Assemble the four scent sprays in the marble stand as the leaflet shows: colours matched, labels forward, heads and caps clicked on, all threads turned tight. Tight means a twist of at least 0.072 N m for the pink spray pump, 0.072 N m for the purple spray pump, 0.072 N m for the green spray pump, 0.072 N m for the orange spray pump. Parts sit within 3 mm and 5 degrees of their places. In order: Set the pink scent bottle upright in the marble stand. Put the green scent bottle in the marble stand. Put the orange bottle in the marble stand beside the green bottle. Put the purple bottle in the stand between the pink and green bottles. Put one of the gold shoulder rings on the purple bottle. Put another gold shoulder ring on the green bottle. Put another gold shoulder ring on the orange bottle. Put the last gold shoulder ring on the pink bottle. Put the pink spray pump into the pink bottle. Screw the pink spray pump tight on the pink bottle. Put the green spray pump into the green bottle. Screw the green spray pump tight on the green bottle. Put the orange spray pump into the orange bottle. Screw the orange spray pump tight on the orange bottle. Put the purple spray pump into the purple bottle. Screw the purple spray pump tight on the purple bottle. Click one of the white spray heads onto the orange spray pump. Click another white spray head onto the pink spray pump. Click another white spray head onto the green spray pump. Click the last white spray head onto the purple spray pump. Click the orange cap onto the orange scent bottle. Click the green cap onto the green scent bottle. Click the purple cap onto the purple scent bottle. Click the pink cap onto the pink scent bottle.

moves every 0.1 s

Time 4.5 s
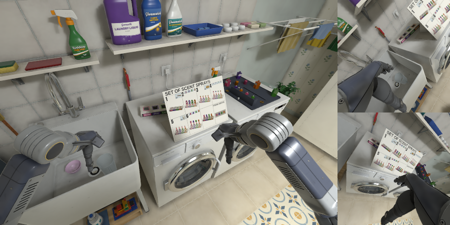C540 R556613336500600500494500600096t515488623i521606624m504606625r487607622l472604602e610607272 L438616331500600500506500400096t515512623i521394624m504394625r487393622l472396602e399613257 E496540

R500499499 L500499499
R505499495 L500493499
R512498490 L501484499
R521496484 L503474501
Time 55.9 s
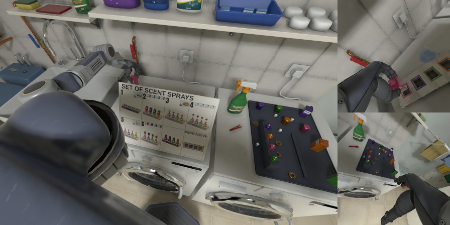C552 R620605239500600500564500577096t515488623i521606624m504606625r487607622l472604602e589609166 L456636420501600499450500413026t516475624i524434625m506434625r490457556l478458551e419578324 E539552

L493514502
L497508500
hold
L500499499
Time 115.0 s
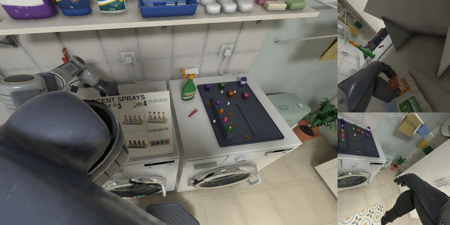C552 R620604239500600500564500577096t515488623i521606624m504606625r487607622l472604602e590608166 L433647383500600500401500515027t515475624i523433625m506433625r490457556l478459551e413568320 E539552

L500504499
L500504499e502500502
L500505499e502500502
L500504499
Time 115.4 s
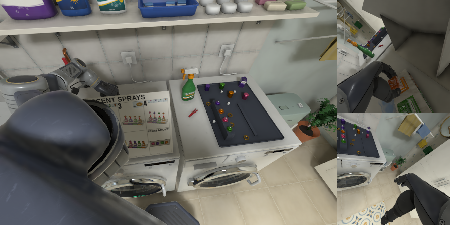C552 R620604239500600500564500577096t515488623i521606624m504606625r487607622l472604602e590608166 L433649383500600500401500515027t515475624i523433625m506433625r490457556l478459551e413569321 E539552

L500504499
L500504499
L500504498
L500503498
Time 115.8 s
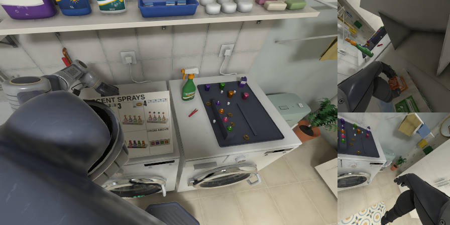C552 R620604239500600500564500577096t515488623i521606624m504606625r487607622l472604602e590608166 L433651383500600500401500515027t515475624i523433625m506433625r490457556l478459551e414571321 E539552

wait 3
Lt501480494i499510497m499509497
Lt500492498i500504499m500504499
Lt500501500i500499500m500499500
Lt500502500i500498500m500498500
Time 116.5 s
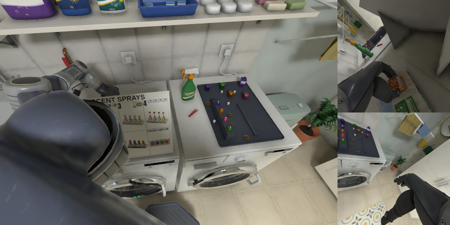C552 R620604239500600500564500577096t515488623i521606624m504606625r487607622l472604602e590608166 L433652383500600500401500515028t515476624i524432625m506432625r490457556l478459551e414571322 E539552

Lt500503500i500497500m500497500
Lt500504500i500496500m500496500
Lt500508500i500492500m500492500r500502503l500501501
Lt500506500i500494500r500502506l501502505
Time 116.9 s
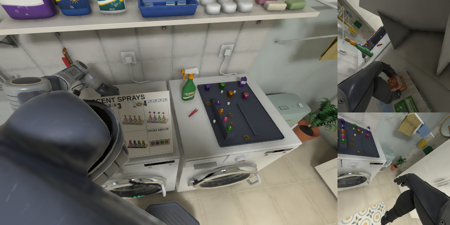C552 R620604239500600500564500577096t515488623i521606624m504606625r487607622l472604602e590608166 L433652383500600500401500515038t515480624i524427625m506427625r490458556l478459551e414571321 E539552

L500499499i500496500r500501504l500501504
Lr500499505l500501503
Lr500500505l500500502
Lr500501505e500505499
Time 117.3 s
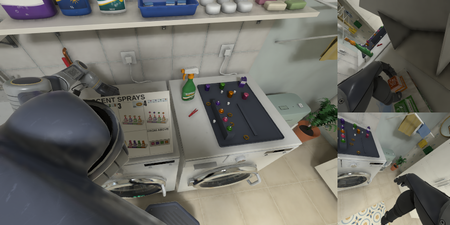C552 R620604239500600500564500577096t515488623i521606624m504606625r487607622l472604602e590608166 L433652383500600500401500515046t515484624i524423625m506423625r490459563l478460556e414571322 E539552

Ll501500502e500511496
Le500514495
Ll500500502e500514495
Ll500500502e501515496
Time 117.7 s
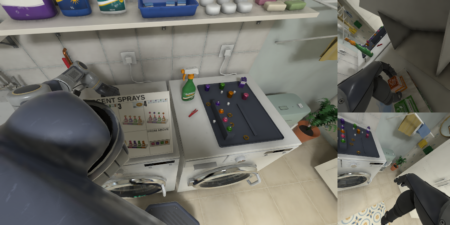C552 R620604239500600500564500577096t515488623i521606624m504606625r487607622l472604602e590609166 L433652383500600500401500515046t515484624i524423625m506423625r490460566l479461558e414577320 E539552

Le503517496
L500494499
L500488499
L503479499500499500500
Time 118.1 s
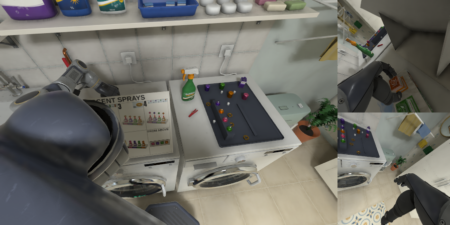C552 R620604239500600500564500577096t515488623i521606624m504606625r487607622l472604602e589609166 L433650383500600500401500515046t515484624i524423625m506422625r490460566l478461559e414580318 E539552

L507472499500498500500
L520470500500495500500
L535472501500491500500
L545476501500489500500e493492493
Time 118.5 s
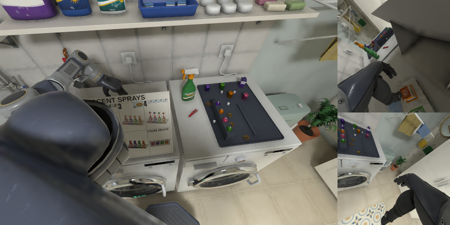C552 R620604239500600500564500577096t515488623i521606624m504606625r487607622l472604602e590609166 L442638383500600500400500507046t515484624i524423625m506423625r490460566l478461559e411577314 E539552

L548480501500488500500e495492496
L550483501500488500500e498494500
L550485501500488499500e501496503
L550486502500487499500e503496506
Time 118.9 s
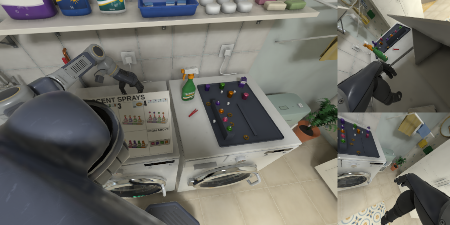C552 R620604239500600500564500577096t515488623i521606624m504606625r487607622l472604602e590608166 L463630384499600500401499489046t515484624i524423625m506422625r490460566l478461559e409573314 E539552

L550488502501487499500e505492511
L551489501501487499500
L551489501500487500500
L551490500500487500500
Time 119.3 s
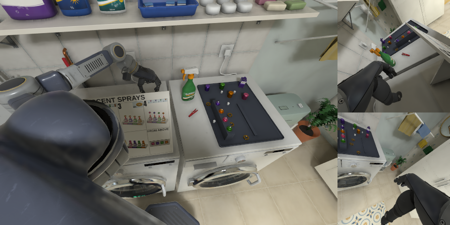C552 R620604239500600500564500577096t515488623i521606624m504606625r487607622l472604602e590609166 L486626385499600500405499470046t515484624i524423625m506422625r490460566l478461559e413569320 E539552

L552491499500487499500e515481522
L551492495500486499500
L550492491501485500500
L549494485501484500500
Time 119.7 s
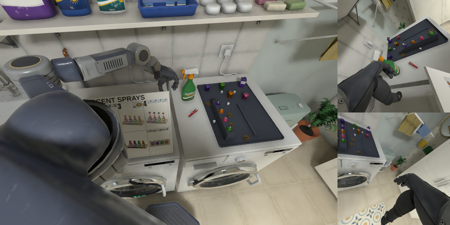C552 R620604239500600500564500577096t515488623i521606624m504606625r487607622l472604602e589609166 L508622383499600500413499451046t515484624i524423625m506422625r490460566l478461559e420559330 E539552

L548496479500484499500
L545499473500484499500e531480522
L541501468500483500500
L536502463500483500500
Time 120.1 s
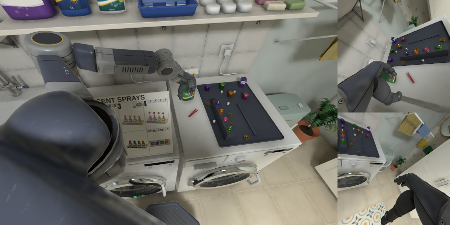C552 R620604239500600500564500577096t515488623i521606624m504606625r487607622l472604602e589609166 L528622372499600500427499432046t515484624i524423625m506422625r490460566l478461559e434551340 E539552

L533503460500483499500
L528505458500484499500e539511518
L524507455500485500500e543511517
L521509452500485500500e548515515
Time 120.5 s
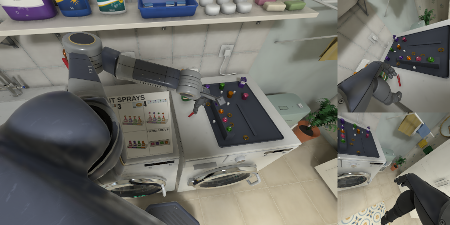C552 R620605239500600500564500577096t515488623i521606624m504606625r487607622l472604602e589609166 L541625354500600500445500417046t515484624i524423625m506422625r490460566l478461559e450556348 E539552

L518510451500486500500e551519511
L514510450500487500500e553518507
L511511450500488500500e556517502
L508512450500488500500e559515497
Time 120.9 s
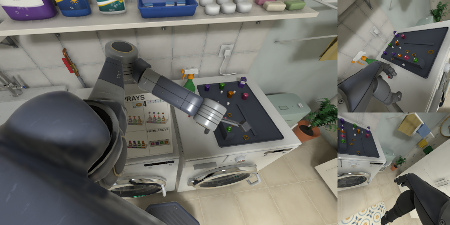C552 R620605239500600500564500577096t515488623i521606624m504606625r487607622l472604602e589609166 L547629332500600500463500407046t515484624i524423625m506422625r490460566l478461559e473564351 E539552

L507511449500489500500e560517491
L505510454500490500500e552519488
L503510461500491500500e544515486
L502508469499493500500e537503487
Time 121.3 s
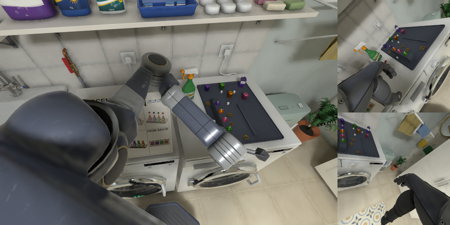C552 R620605239500600500564500577096t515488623i521606624m504606625r487607622l472604602e589609167 L550634313500600501477501403046t515484624i524423625m506422625r490460566l478461559e496571346 E539552

L501506477499496501500e530493489
L500503488500498501500e517494494
L499500496500499500500
hold
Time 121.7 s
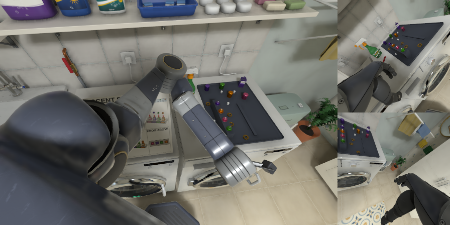C552 R620604239500600500564500577096t515488623i521606624m504606625r487607622l472604602e589609167 L550635306500600501482500402046t515484624i524423625m506422625r490460566l478461559e504569343 E539552

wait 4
L498500500
hold
hold
hold
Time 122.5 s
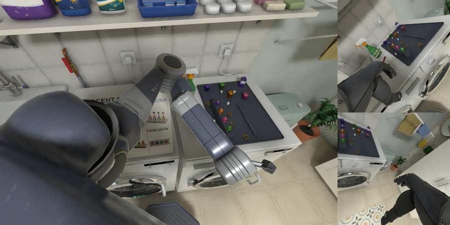C552 R620604239500600500564500577096t515488623i521606624m504606625r487607622l472604602e589609167 L550635306500600500482500402046t515484624i524423625m506422625r490460566l478461559e504569343 E539552

B505496497
B515488492
B526478486
B535470480
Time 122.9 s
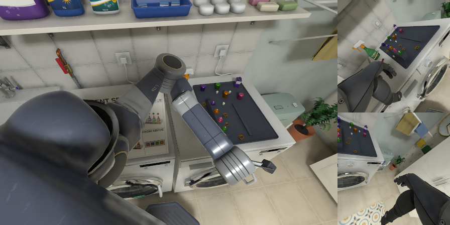C552 R621603239501600500564500577096t515488623i521606624m504606625r487607622l472604602e592608167 L551635307501600500482500402046t515484624i524423625m506422625r490460566l478461559e507569343 E539552

B541464477
B543463476
B540465478
B534471481
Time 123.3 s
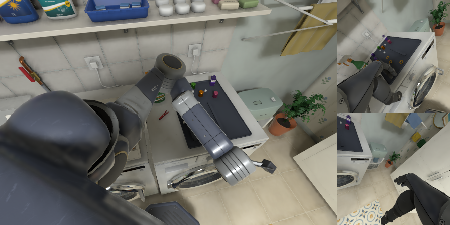C552 R620605239499600500564501577096t515488623i521606624m504606625r487607622l472604602e587608166 L550636306499600500482500402046t515484624i524423625m506422625r490460566l478461559e502569342 E539552

B525479486
B513488492
B507494496
B512493494
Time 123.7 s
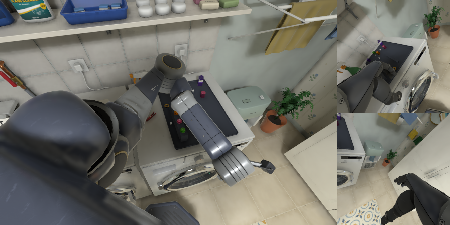C552 R619604238500600500564500577096t515488623i521606624m504606625r487607622l472604602e588608166 L549635306500600500482500402046t515484624i524423625m506422625r490460566l478461559e503569343 E539552

B524485487
B535476481
B543470477
B547468475
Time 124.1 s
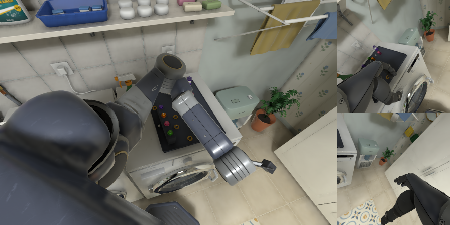C552 R621604239500600500564500577096t515488623i521606624m504606625r487607622l472604602e591608167 L551635306500600500482500402046t515484624i524423625m506422625r490460566l478461559e506569343 E539552

B546469476
B539473479
L493498498 B530480484
B518488490
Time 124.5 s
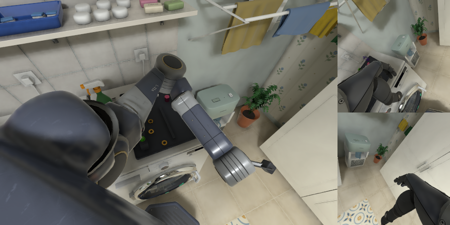C552 R619605238499600500564500577096t515488623i521606624m504606625r487607622l472604602e587608166 L549635306499600500482500402046t515484624i524423625m506422625r490460566l478461559e502569342 E539552

B508495495
B509496495
B520491491
B532484485
